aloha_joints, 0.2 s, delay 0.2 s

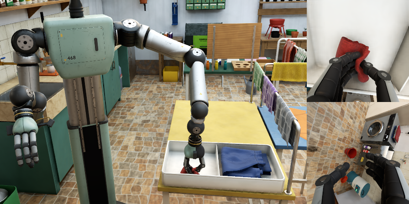R joints 8 6 -7 125 41 -91 -32, 579 -263 343, 66 0 -75, 75 0 66, 40, tips 0 -30 145, 23 28 147, 0 28 147, -23 28 147. L joints 61 54 -100 78 -54 -8 -3, 469 396 49, -2 -3 -100, 43 90 -3, 5, tips 0 12 146, 23 -3 146, 0 -10 148, -23 -2 147. Torso joints 932. Base. Camera 1496 -145 869, -88 30 -37, 34 94 -4
[1.057, 0.943, -1.738, 1.369, -0.942, -0.145, -0.048, 0.04, 0.000, 0.012, 0.146, 0.023, -0.003, 0.146, 0.000, -0.010, 0.148, -0.023, -0.002, 0.147, 0.133, 0.103, -0.128, 2.187, 0.720, -1.587, -0.555, 0.32, 0.000, -0.030, 0.145, 0.023, 0.028, 0.147, 0.000, 0.028, 0.147, -0.023, 0.028, 0.147, 0.932, 0.000, 0.000, 0.000]

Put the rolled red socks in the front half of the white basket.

[1.056, 0.943, -1.738, 1.369, -0.941, -0.146, -0.047, 0.06, 0.000, 0.025, 0.148, 0.023, 0.000, 0.145, 0.000, 0.000, 0.145, -0.023, 0.001, 0.145, 0.133, 0.103, -0.128, 2.187, 0.720, -1.587, -0.555, 0.32, 0.000, -0.030, 0.145, 0.023, 0.028, 0.147, 0.000, 0.028, 0.147, -0.023, 0.027, 0.146, 0.932, 0.000, 0.000, 0.000]
